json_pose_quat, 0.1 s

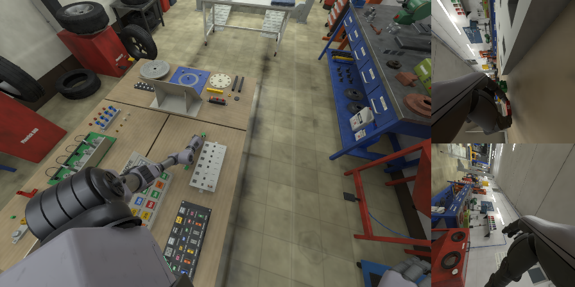R 508 -376 1270, 72 -62 -30, 67 53 51, 96, tips 15 -12 123, 26 105 124, 5 106 125, -16 106 122, -40 102 103. L 423 563 859, 22 81 -55, -98 16 -15, 13, tips 13 -26 124, 22 -64 125, 5 -44 68, -11 -41 60, -27 -38 55. Base. Camera 201 51 1763, 31 38 -87, 78 -63 0
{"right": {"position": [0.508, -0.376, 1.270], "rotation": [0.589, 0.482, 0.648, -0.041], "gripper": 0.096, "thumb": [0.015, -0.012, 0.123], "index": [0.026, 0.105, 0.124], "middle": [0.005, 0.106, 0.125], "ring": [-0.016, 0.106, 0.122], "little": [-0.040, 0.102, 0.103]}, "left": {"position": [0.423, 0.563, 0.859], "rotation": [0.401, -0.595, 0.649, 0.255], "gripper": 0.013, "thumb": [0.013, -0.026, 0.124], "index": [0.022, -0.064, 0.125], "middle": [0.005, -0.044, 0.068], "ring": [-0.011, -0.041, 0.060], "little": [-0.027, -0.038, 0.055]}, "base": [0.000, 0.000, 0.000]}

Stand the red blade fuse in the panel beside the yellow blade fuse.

{"right": {"position": [0.509, -0.376, 1.270]}, "left": {"position": [0.424, 0.564, 0.884], "gripper": 0.000, "thumb": [0.016, -0.032, 0.123], "index": [0.022, -0.058, 0.124], "middle": [0.005, -0.044, 0.065], "ring": [-0.011, -0.041, 0.058], "little": [-0.027, -0.038, 0.054]}}
